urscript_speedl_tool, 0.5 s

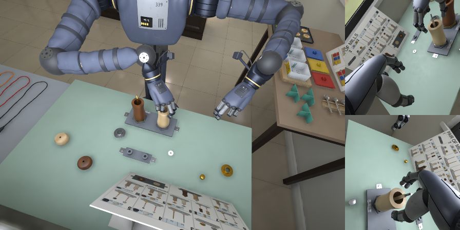R 15 563 409, 0 100 0, 63 0 -78, 65, tips 14 6 124, 24 86 125, 6 86 125, -10 41 61, -22 40 56. L 252 519 378, 0 100 0, 76 0 65, 66, tips 15 -6 124, 24 -87 125, 7 -87 126, -10 -40 66, -21 -39 60. Base. Camera 711, 7 83 55, 100 -9 0

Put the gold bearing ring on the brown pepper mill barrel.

speedl(in_tool([0.001, 0.000, -0.086, -0.01, 0.01, -0.67]), a=5) # right
rq_move(82) # right
set_thumb([0.000, 0.000, 0.000]) # right
set_index([0.000, 0.000, 0.000]) # right
set_middle([0.000, 0.000, 0.000]) # right
set_ring([0.000, 0.000, 0.004]) # right
set_little([-0.001, 0.000, 0.003]) # right
speedl(in_tool([0.000, 0.000, 0.000, 0.00, 0.00, 0.00]), a=5) # left
rq_move(81) # left
set_thumb([0.000, 0.000, 0.000]) # left
set_index([0.000, 0.000, 0.000]) # left
set_middle([0.000, 0.000, 0.000]) # left
set_ring([0.000, 0.000, 0.000]) # left
set_little([0.000, 0.000, 0.000]) # left
set_base([0.000, 0.000, 0.000])
